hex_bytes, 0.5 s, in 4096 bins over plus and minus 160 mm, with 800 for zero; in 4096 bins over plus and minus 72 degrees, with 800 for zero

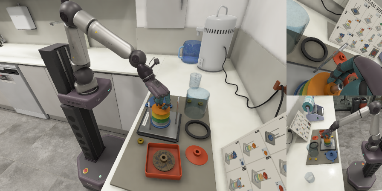R 65 428 530, 2 100 -2, 76 -3 -65, 21, tips 16 28 125, 24 63 126, 7 64 125, -10 43 56, -22 42 51. Base. Camera 567, -3 57 82, 100 5 0

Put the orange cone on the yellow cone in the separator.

800809811800800800CAB7EE75782781286381980284D816800800800800800800800800800
